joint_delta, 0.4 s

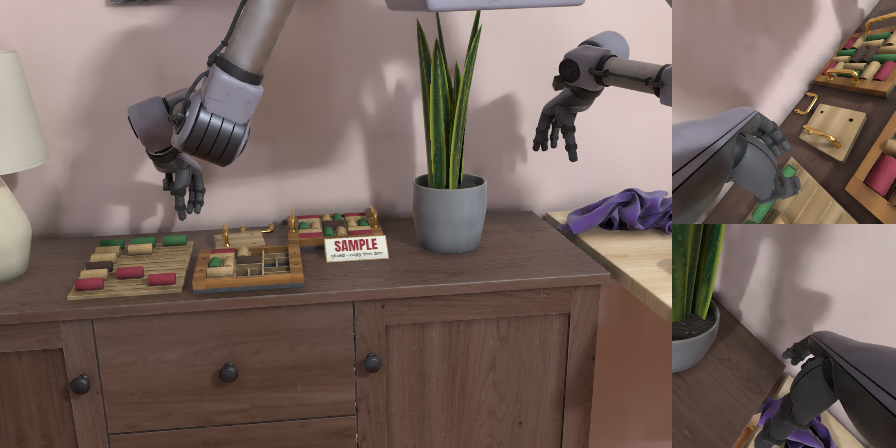R joints -37 28 137 9 -61 23, 301 -328 185, 0 1 -100, 100 0 0, 96, tips 15 -12 123, 26 105 124, 5 106 125, -16 106 122, -40 102 103. L joints 5 27 89 45 -63 -36, 485 396 93, -1 4 -100, -86 51 3, 36, tips 15 -21 124, 23 -72 125, 5 -72 126, -11 -40 66, -27 -38 59. Torso joints 599. Base. Camera -1003 505 499, 92 -26 -29, -28 -96 -3

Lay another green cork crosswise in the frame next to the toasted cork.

R501499500500499499500 L548463376421606611500t500500500i500500500m500501500r500500500l500500500 B500500500
